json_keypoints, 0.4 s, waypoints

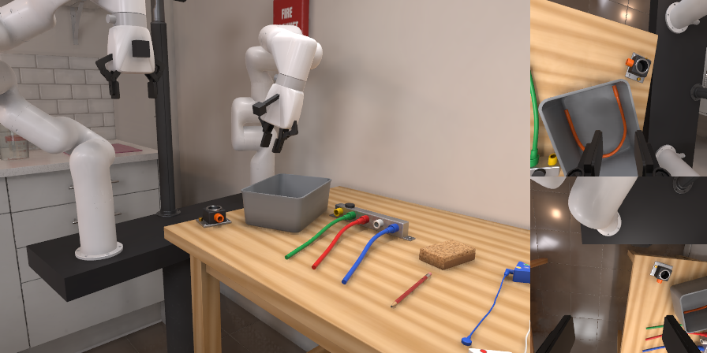R 227 -280 362, 0 0 -100, 0 100 0, 89. L 399 24 233, -25 -15 -96, -97 -4 26, 35. Camera 1137 -766 372, -68 70 -21, 72 70 0
{"right": {"points": [227.5, -279.8, 482.1, 227.5, -334.3, 362.1, 227.5, -225.3, 362.0]}, "left": {"points": [429.0, 42.8, 348.2, 372.3, 23.3, 240.6, 425.8, 25.6, 226.3]}}

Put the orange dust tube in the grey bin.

{"done": true}
